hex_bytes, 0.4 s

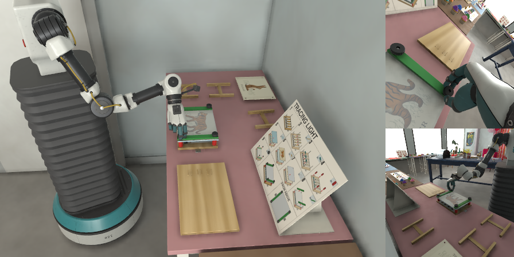R -46 828 1001, 0 100 0, 21 0 -98, 16, tips 10 32 124, 25 61 125, 6 66 126, -10 43 56, -22 42 51. Base. Camera 906, 0 62 78, 100 -1 0

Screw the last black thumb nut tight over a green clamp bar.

80980E8067F07F8847FED7B97E381F7FC7ED7FA8027E07FA800800800800800800800800800
